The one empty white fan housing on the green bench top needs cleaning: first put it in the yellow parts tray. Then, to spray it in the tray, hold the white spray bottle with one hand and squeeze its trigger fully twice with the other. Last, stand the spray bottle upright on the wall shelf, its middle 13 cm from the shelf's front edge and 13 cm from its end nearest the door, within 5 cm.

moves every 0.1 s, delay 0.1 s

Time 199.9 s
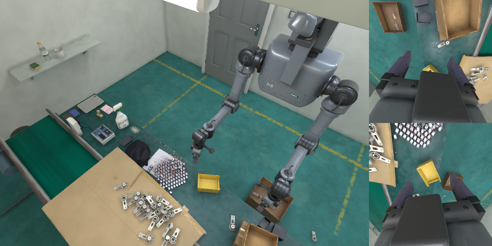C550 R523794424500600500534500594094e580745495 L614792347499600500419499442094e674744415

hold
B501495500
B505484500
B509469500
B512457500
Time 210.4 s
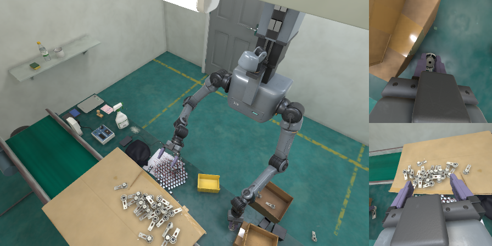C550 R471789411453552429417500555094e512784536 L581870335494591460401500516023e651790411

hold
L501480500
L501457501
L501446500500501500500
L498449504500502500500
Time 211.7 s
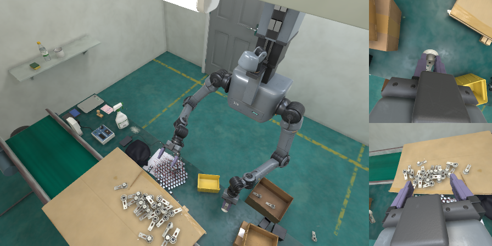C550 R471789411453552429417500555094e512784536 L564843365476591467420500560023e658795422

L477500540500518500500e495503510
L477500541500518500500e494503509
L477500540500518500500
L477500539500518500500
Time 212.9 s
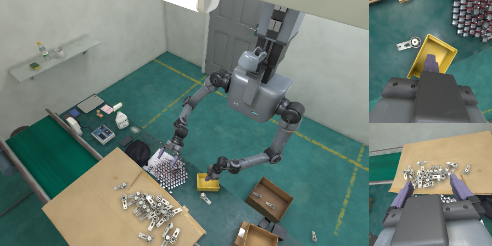C550 R471789411453552429417500555094e512784535 L541845407461591489472500596000e649796429

hold
L497502489500506500510
L494503478500512500520
L492503474500513500500
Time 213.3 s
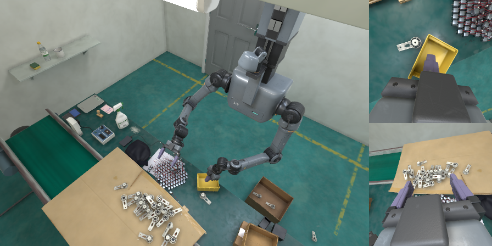C550 R471789411453552429417500555094e512784536 L540846403460591491478500598000e645796428

L493504475500513500530
L494504476500514500500
L495503477500513500500
L496501485500507500500
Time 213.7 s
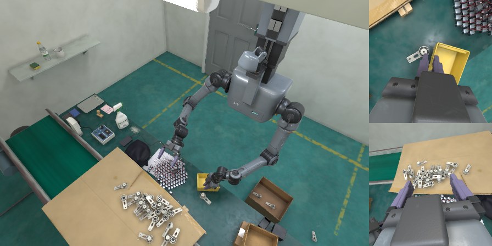C550 R471789411453552429417500555094e512784536 L537847392459591500499500600029e638792421

L499501495500502500500
hold
hold
L497510500
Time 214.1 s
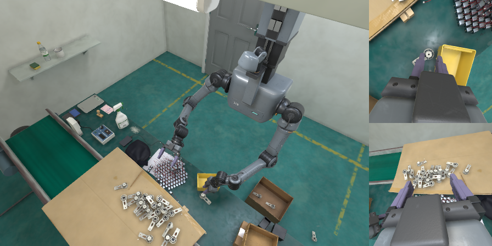C550 R471789411453552429417500555094e512784536 L536848390459591501503500600030e637792420

L494520500
L494524500
L496523499
L498522499
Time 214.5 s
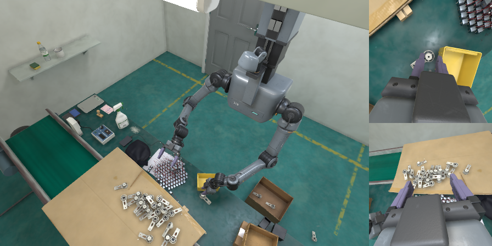C550 R471789411453552429417500555094e512784536 L534856390459591501503500600030e636791418

L500521500
L500521501
L500520500
L500516500
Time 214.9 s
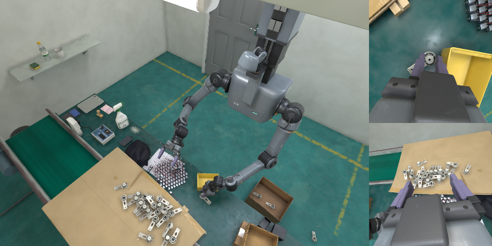C550 R471789411453552429417500555094e512784535 L534866390459591501503500600030e634790417

L500512500
L500507500
L500502500
L500502500500500500470
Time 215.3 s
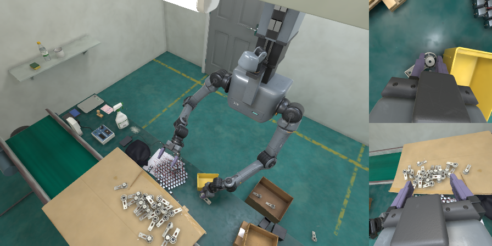C550 R471789411453552429417500555094e512784536 L534870389459591501503500600030e634790417

hold
hold
hold
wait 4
L500483500
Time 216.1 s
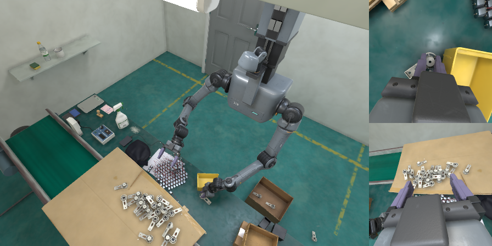C550 R471789411453552429417500555094e512784536 L534870389459591501503500600023e633790417

L500464499
L500456498
L500456499
L500456501500498499500
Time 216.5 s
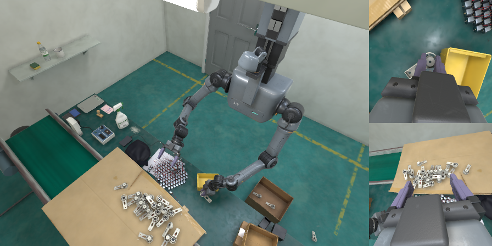C550 R471789411453552429417500555094e512784535 L534855389459591501503500600023e636791418

L501459504500495499500
L503474510500490500500
L504490516500485500500
L505498519500482500500
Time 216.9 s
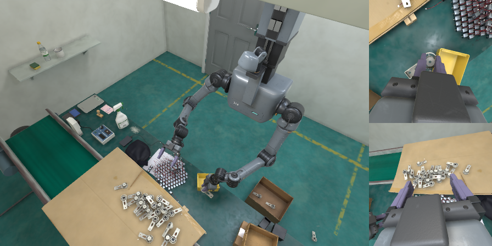C550 R471789411453552429417500555094e512784535 L535841392460591496492500600023e637793424

L505500519500481500500
L505500518500482500500
L505500518500482500500
L505500518500482500500
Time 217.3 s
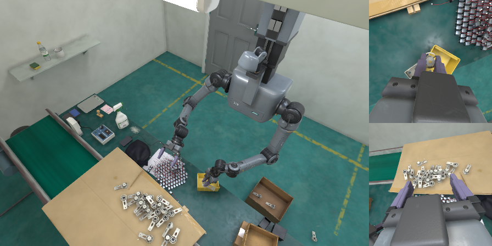C550 R471789411453552429417500555094e512784535 L537841401463591484460500592023e644795427

L505502518500483500500
L504512516500485500500
L503525513500488500500
L502535507500493500500
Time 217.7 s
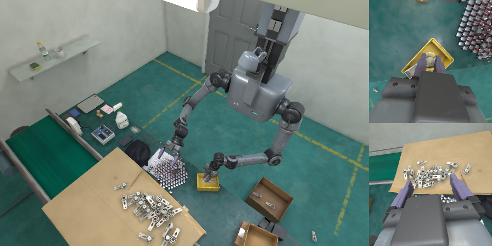C550 R471789411453552429417500555094e512784535 L539845408467591476442500581023e647794422

L501540502
L500542500
L500539500
L500529500e494498498
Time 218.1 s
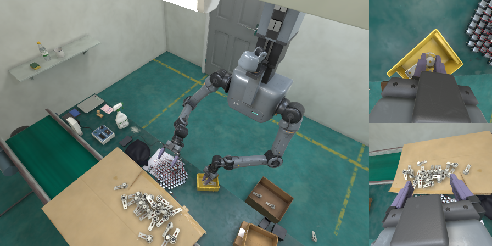C550 R471789411453552429417500555094e512784536 L539863409469592475438501579023e645793420

L500518501500500500512e495499498
L500508500e498500499
hold
hold
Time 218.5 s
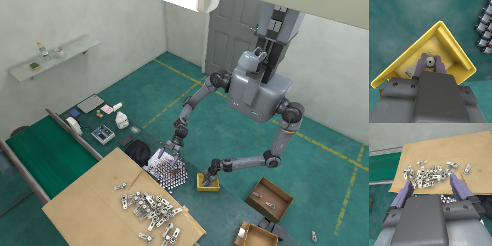C550 R471789411453552429417500555094e512784535 L539869409468591475438501579027e643793420

hold
hold
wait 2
L500479500
L500456500
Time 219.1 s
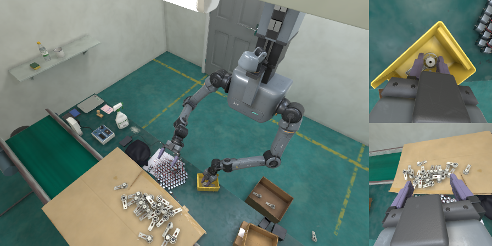C550 R471789411453552429417500555094e512784535 L539863409468591475439500579035e644793420

L500445499
L501446499500500501503
L505449497498501504500
L510454494495503508508
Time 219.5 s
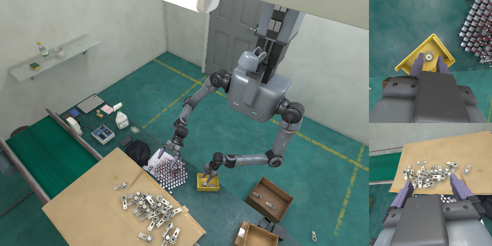C550 R471789411453552429417500555094e512784535 L540842409465590474439499579035e649794421

L514467491493504512500
L517479490492505515513
L518484490491505516500e538467445
L518485491491505516505
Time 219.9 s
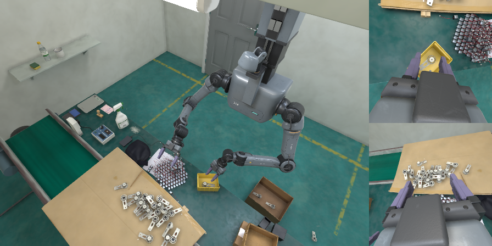C550 R471789411453552429417500555094e512784535 L548830404443575466446497584053e665786404

L518486491491505515500
L519486492492505515505
L519485491492505516500
L519485491491505516504
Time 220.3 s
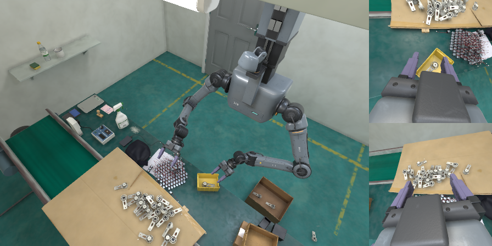C550 R471789411453552429417500555094e512784536 L555824401427558464453495588058e678775394

L519485492490505516500
L520484492491505516506
L526484491492507515500
L533485490492510513505
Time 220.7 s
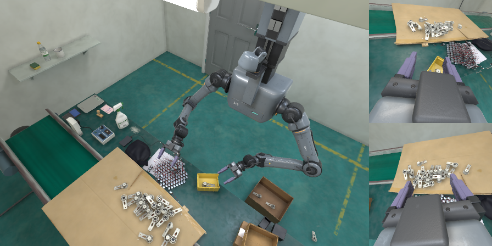C550 R471789411453552429417500555094e512784536 L565817397413534465462497592068e691768394

L541487491493512510500
L546489491494514506503
L549493492495516501500
L551495492497517498503
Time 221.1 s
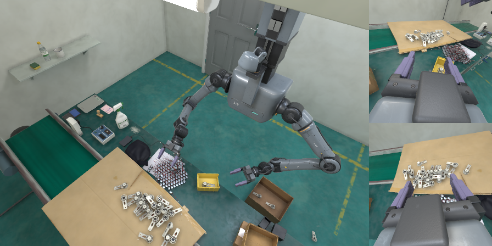C550 R471789411453552429417500555094e512784536 L585812393404523481482504598076e707748391

L552497492498517495500
L552499493499516493500
L552499493499516493500
L553499493499517493505
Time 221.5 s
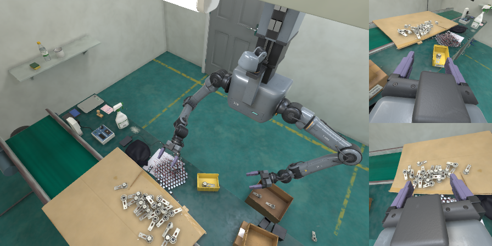C550 R471789411453552429417500555094e512784536 L612811389406532507510507599084e718725392

L553500492499517492500
L553500492498517492500
L553499492498517493500
L554499492499516493505
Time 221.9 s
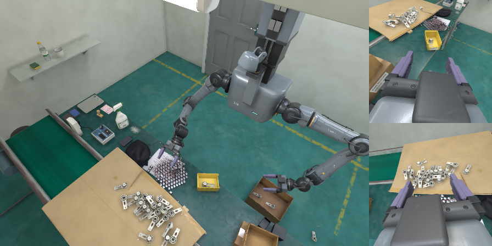C550 R471789411453552429417500555094e512784536 L636810385414543529535507593089e721710395

L554500492499516492500
L555500491498517492503
L555500491498517492500e498493499
L554499491499517493500
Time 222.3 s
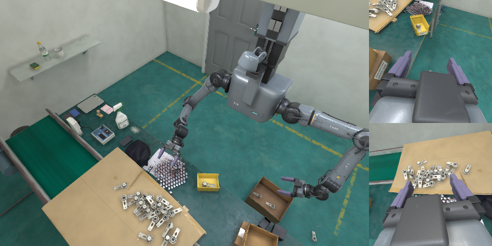C550 R471789411453552429417500555094e512784535 L660809382429553547558504582092e721704396

L551499491499516493500
L548499492499514493500
L533499495499510495500
L513500499500505498500
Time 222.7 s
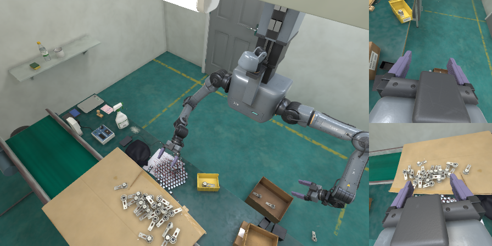C550 R471789411453552429417500555094e512784535 L677808378442559557570500571092e718704392

hold
hold
hold
B501498497
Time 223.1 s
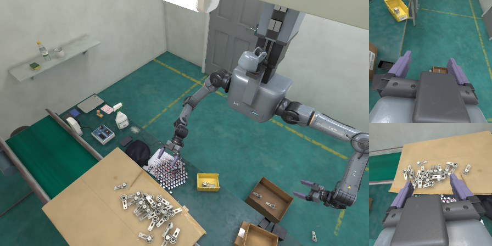C550 R471789411453552429417500555094e512784535 L678809379443559558571500570092e718705392

B505492489
B509484478
B513475466
B517468456
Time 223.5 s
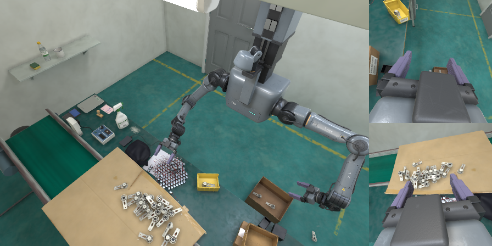C550 R456789425447552433421500562094e508784543 L659808376448559562577500564092e703705386

B520461448
B522455440
L499501501 B524451434
B526447429
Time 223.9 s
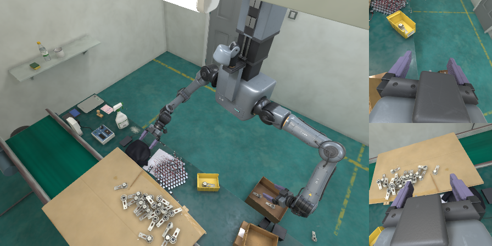C550 R422789462435552444435500576094e497784567 L613809375461559571588500548092e661705377

B527445426
B528444424
B527444424
B526445426
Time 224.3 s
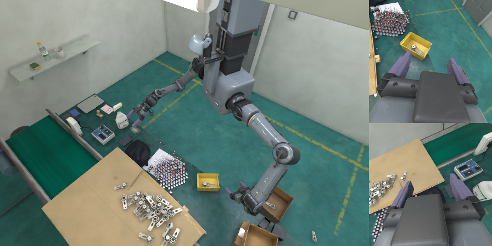C550 R396789509425552459452500588094e491784600 L564809384477559578596500529092e605705377

B526447430
B524451435
B522456441
B519463448
